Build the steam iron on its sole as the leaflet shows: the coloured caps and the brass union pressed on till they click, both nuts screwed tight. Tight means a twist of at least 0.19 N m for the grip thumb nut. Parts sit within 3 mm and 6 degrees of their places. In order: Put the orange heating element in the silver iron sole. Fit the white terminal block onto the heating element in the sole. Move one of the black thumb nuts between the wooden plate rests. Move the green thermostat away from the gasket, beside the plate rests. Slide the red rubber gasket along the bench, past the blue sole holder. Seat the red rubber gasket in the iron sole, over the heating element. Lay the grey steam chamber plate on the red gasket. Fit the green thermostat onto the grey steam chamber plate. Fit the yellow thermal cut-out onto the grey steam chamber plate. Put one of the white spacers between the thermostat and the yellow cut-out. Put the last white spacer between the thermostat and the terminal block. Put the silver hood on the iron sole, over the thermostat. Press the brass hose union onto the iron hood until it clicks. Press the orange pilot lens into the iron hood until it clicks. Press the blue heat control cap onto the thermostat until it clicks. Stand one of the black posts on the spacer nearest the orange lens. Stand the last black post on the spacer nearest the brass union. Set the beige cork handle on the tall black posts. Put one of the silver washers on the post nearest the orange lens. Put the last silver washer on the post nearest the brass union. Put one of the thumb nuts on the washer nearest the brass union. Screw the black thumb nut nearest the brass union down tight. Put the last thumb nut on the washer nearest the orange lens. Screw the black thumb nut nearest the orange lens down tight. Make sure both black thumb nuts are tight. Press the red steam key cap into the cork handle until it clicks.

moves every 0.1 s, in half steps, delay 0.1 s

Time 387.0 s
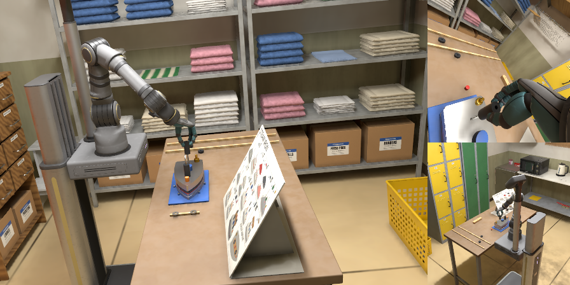C521 R465641626500600501587500550014t512523604i520550606m505549605e391551647

R502554501
R502540501t501509498i499495498m500498499
R502524501t500503500i500498500m500499500
Rt500499500i500501500m500501500
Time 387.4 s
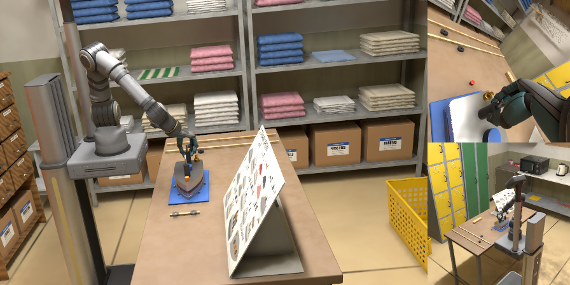C521 R465650626500600501587500550014t512523604i520550605m505549605e391554638

Rt500499500i500502500
Rt500499500i500502500m500502500
Rt501498500i500503500m500503500
Rt501495500i500507500m500508500
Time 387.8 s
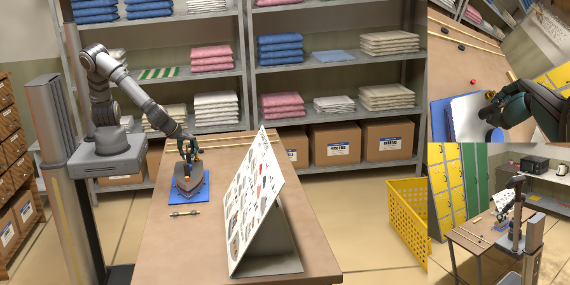C521 R465652626500600501587500550018t511521605i520552606m505550605e391554637

Rt501493500i500509500m500510500
Rt501496500
Rt500500499
Rt500502500
